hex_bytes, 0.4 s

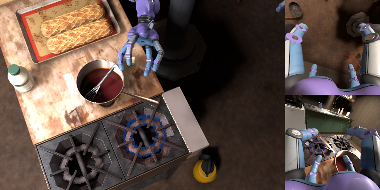R 14 1251 597, -14 18 -97, -88 43 21, 129, tips 0 -75 179, 74 0 179, 0 74 179, -75 0 179. L 741 1251 899, 0 100 0, -99 0 -10, 195, tips 0 110 179, 110 0 179, 0 -110 179, -110 0 179. Camera 1494, 2 93 36, 100 -2 0

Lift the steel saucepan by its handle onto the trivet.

done
